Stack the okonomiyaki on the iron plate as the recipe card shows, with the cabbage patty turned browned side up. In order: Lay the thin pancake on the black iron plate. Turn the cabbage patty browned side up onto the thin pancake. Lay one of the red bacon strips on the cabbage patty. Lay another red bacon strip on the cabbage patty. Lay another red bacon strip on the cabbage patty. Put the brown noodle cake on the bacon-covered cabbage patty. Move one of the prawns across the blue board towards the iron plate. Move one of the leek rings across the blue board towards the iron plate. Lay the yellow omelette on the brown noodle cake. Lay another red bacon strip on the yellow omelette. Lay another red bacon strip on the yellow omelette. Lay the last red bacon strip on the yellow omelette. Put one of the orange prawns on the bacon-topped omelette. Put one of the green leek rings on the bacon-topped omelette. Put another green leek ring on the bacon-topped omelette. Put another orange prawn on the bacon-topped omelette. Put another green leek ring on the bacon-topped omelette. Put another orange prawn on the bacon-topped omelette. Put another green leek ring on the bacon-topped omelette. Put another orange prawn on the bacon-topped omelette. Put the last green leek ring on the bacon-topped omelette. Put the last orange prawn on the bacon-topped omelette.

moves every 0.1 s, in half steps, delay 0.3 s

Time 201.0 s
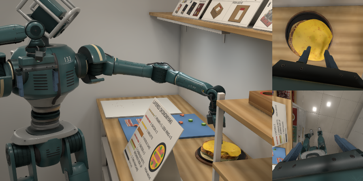C515 R417585547500600501419501441110e346542521 L592659611512599498488500401046e528592660

L502520508
L502506514
L504500516
L504500516
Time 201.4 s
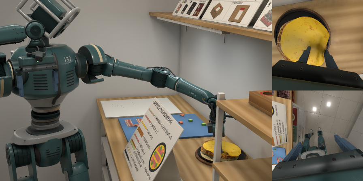C515 R417585547500600501419501441110e346542521 L592666610512599498481500402046e528595656

L504500514
L504496514
L502476504
L500456494
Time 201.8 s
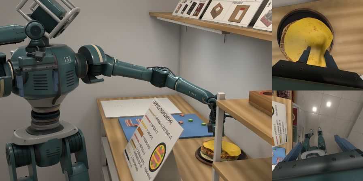C515 R417585547500600501419501441110e346542521 L593666613512599498481500402046e528594658

L498444492
L498446496
L500466500
hold
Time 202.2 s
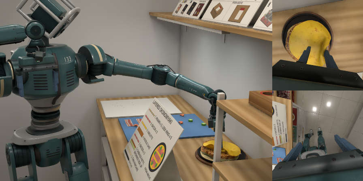C515 R417585547500600501419501441110e346542521 L593658613512599498481500402046e528591661

hold
hold
L500500500
hold
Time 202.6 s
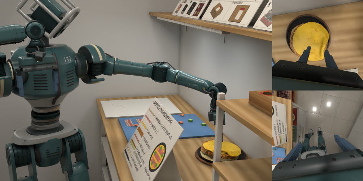C515 R417585547500600501419501441110e346542521 L593654613512599498481500402046e529590661

hold
hold
hold
hold
